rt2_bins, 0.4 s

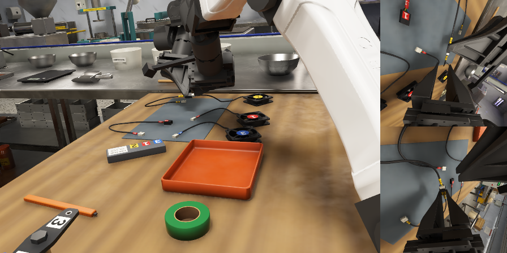R 503 -218 56, 0 71 -70, -18 69 70, 12. L 461 -186 77, 17 -67 -72, 20 -69 69, 24. Camera 147 532 275, 40 -84 -35, -91 -40 -9

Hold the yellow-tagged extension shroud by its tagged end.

0 128 129 129 130 128 128 249 129 126 127 127 126 127 173
